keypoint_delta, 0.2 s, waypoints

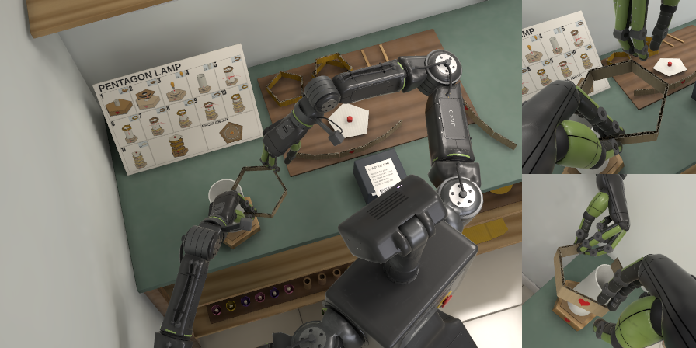R -88 1445 778, -10 99 -4, -89 -11 -45, 16, tips 15 31 124, 23 62 126, 6 62 125, -10 40 66, -22 40 57. L -169 1491 669, 44 88 16, 14 11 -98, 0, tips 14 -38 125, 24 -50 126, 6 -55 125, -10 -42 56, -22 -41 51. Base. Camera 1740, -8 88 46, 100 9 0

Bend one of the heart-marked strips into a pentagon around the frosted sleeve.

R505497503505500502497499498t500500501i500500500m500500500r500500500l500500501 L501500501t505481493i499504498m500506497r500500500l500500500
